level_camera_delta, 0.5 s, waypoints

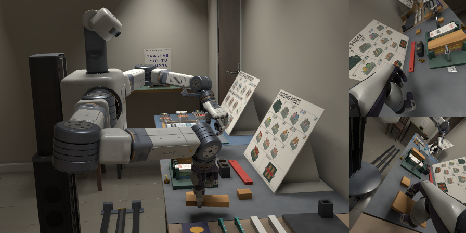R 56 478 1134, 0 100 0, 6 0 100, 45, tips 15 16 124, 23 76 126, 7 76 126, -10 40 59, -21 39 54. L 148 440 1680, 0 100 -1, -56 0 83, 17, tips 17 -24 106, 17 -70 108, 6 -43 75, -10 -41 66, -21 -39 60. Base. Camera 1328, -1 21 98, 100 3 0

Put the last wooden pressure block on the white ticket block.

R490430599500500501486t501517497i499491499m500491498r500502497l500501498 L500500500500501499499t500501500i500500500m500500500r500500499l500500500 B500501500
